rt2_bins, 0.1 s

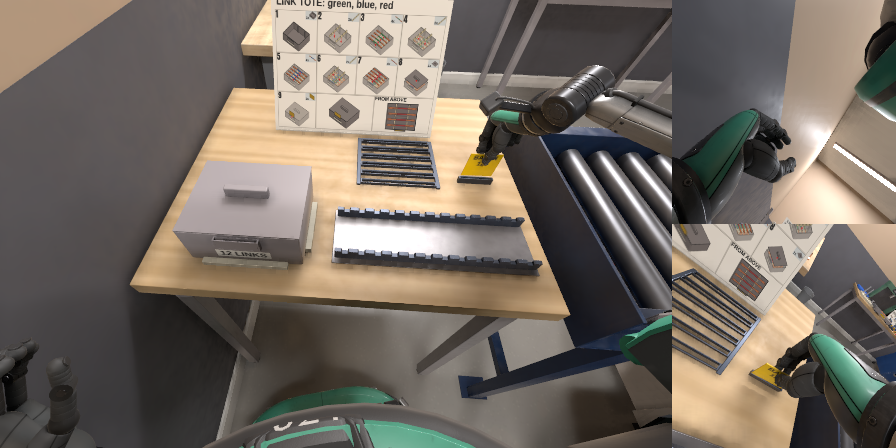R 531 -416 77, 0 0 -100, 97 -23 0, 0, tips 15 41 124, 24 53 125, 6 54 125, -9 41 57, -20 39 53. L 205 244 193, 65 -45 61, -16 -87 -46, 21, tips 15 -29 124, 21 -64 126, 4 -65 125, -12 -65 122, -28 -67 110. Base. Head -10 49. Camera 114 -13 482, 58 -11 -81, -17 -99 1

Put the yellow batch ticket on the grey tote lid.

0 125 142 133 127 128 127 255 128 128 128 128 128 128 128 128 128 128 128 128 128 128 128 128 128 128 128 128 128 200 128 128 128 128 128 128 128 128 128 128 128 128 128 128 128 128 128 128 128 128
